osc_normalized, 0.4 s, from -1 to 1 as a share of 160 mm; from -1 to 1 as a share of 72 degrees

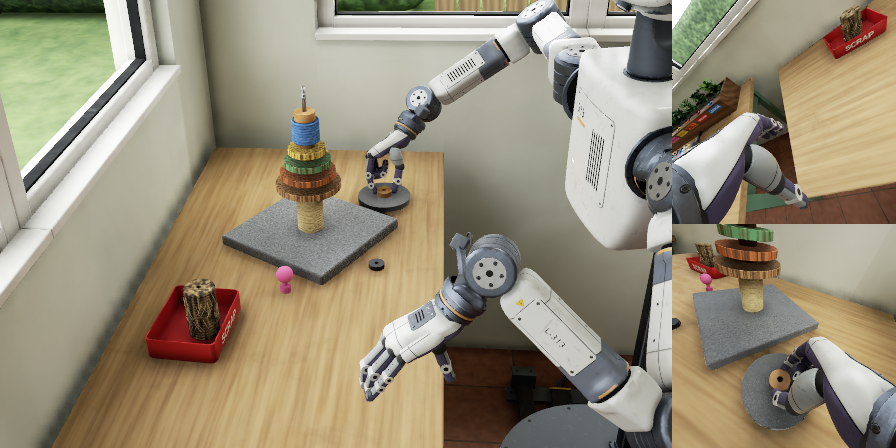R 408 -488 32, 2 47 -88, 100 -5 0, 16, tips 15 25 124, 16 70 125, 7 43 70, -10 40 62, -21 39 56. L 492 320 161, 0 0 -100, -100 0 0, 96, tips 15 12 123, 21 -106 124, 4 -106 125, -13 -107 122, -28 -104 102. Base. Camera 658 1204 958, -7 -86 -51, -99 10 -3

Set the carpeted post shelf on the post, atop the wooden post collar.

[0.064, 0.048, 0.447, 0.000, 0.000, -0.007, 0.98, 0.000, 0.000, 0.000, 0.000, 0.000, 0.000, 0.000, 0.000, -0.017, 0.001, 0.000, -0.015, -0.003, -0.001, -0.010, 0.000, 0.000, 0.000, 0.000, 0.000, 0.000, -1.00, 0.000, 0.000, 0.000, 0.000, 0.000, 0.000, 0.000, 0.000, 0.000, 0.000, 0.000, 0.000, 0.000, 0.000, 0.000, 0.000, 0.000, 0.000]
